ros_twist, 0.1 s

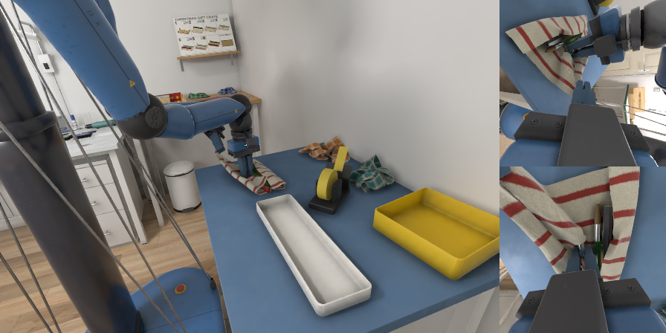R 416 68 18, 0 -1 -100, 96 27 0, 12. L 348 171 83, 11 -88 -47, -45 -47 76, 2. Base. Camera 275 -688 397, 18 89 -42, 97 -24 -10

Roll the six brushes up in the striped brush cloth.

right_twist: {linear: {x: 0.001, y: -0.022, z: 0.008}, angular: {x: 0.00, y: 0.00, z: 0.00}}
right_gripper: {position: 0.000}
left_twist: {linear: {x: 0.000, y: 0.000, z: 0.000}, angular: {x: 0.00, y: 0.00, z: 0.00}}
left_gripper: {position: 0.000}
cmd_vel: {linear: {x: 0.000, y: 0.000}, angular: {z: 0.00}}
